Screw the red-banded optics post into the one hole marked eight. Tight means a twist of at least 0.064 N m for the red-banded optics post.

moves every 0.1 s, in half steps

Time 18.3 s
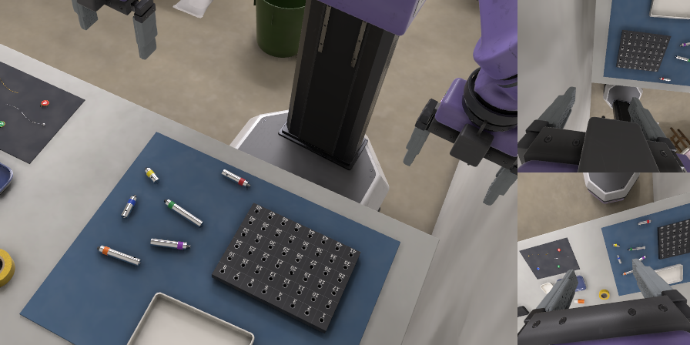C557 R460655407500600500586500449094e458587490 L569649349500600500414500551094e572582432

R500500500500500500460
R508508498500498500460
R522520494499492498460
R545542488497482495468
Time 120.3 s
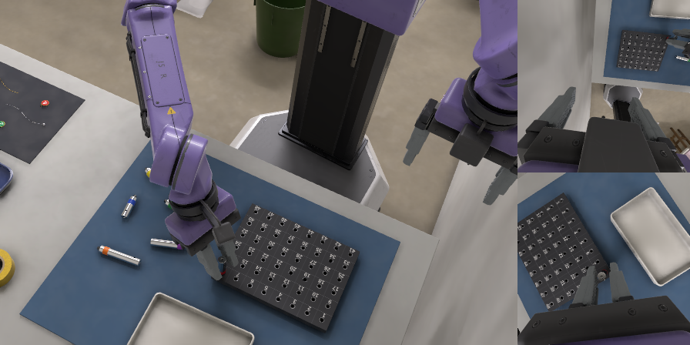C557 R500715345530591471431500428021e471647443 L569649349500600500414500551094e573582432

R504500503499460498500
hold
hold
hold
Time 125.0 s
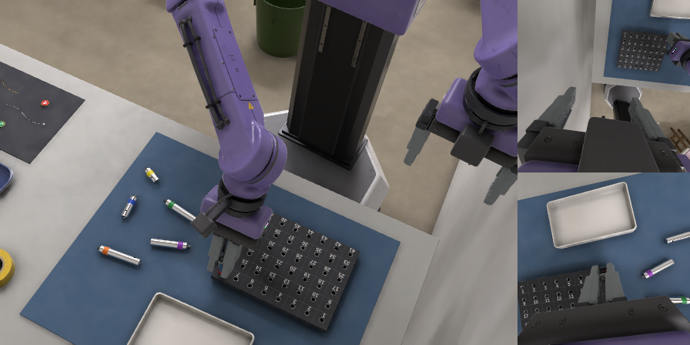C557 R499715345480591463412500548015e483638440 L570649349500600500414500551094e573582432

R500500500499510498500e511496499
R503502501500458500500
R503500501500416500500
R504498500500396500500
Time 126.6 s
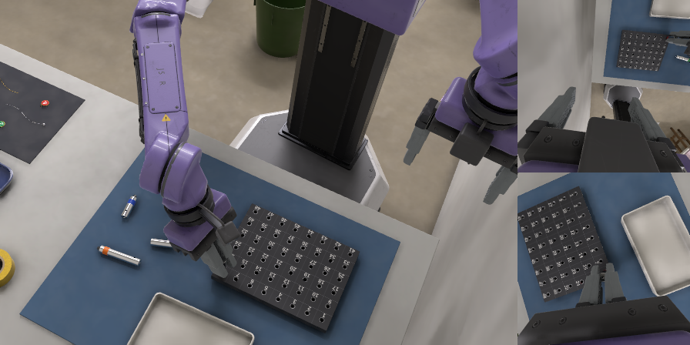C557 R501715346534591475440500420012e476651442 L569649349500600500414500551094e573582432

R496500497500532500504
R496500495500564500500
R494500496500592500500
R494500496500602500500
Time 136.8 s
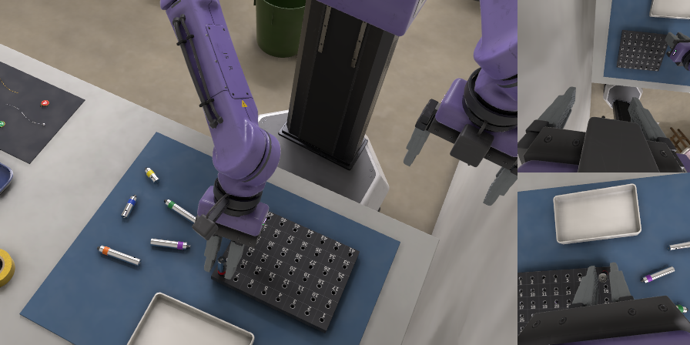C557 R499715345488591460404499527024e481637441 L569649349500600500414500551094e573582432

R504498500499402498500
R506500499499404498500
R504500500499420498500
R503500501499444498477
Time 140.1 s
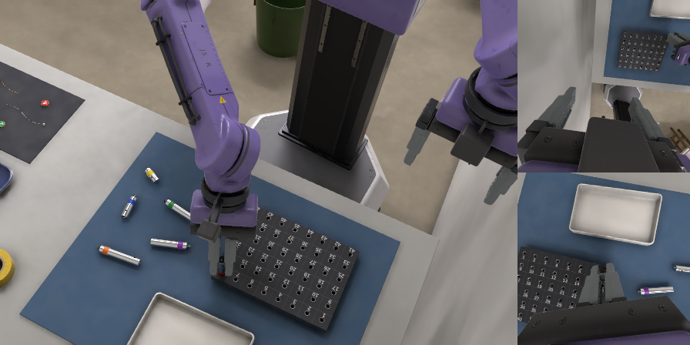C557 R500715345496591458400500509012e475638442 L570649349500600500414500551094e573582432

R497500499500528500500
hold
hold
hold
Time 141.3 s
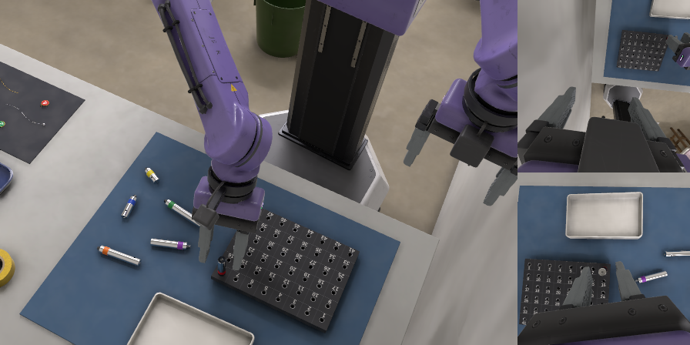C557 R499709347491591459402500521042e475633443 L569650349500600500414500551094e573582432

R498410552
R498414561
R499432554
R497454541
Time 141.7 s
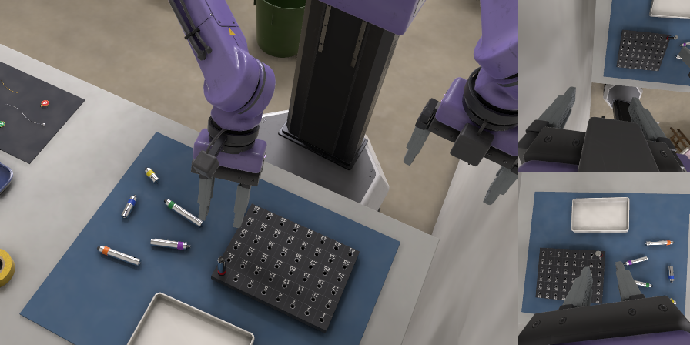C557 R499694357491590458402500521042e469617450 L569649349500600500414500551094e573581432

R499474525
hold
hold
R501500502
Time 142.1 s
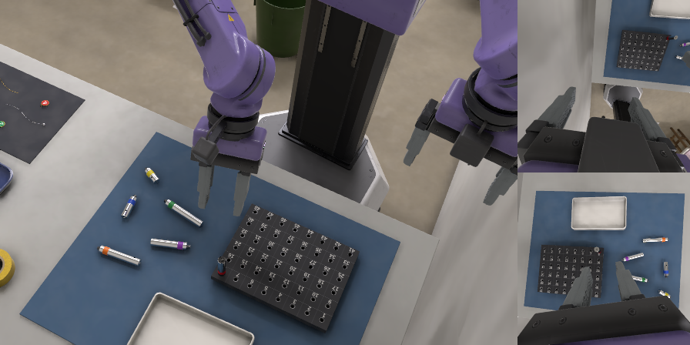C557 R499692360491591459402500521042e467614453 L569649349500600500414500551094e573581432

hold
hold
hold
hold
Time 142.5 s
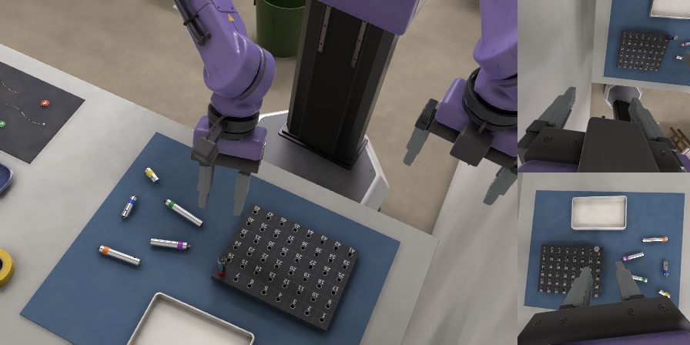C557 R499692360491591459402500521042e467614453 L569649349500600500414500551094e573581432

hold
hold
hold
hold
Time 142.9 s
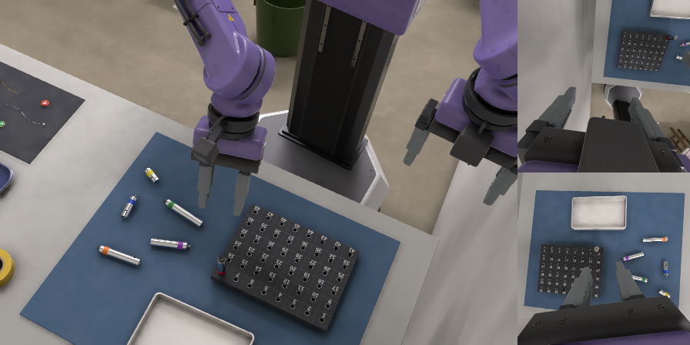C557 R499692360491591459402500521042e467614453 L569649349500600500414500551094e573581432

done
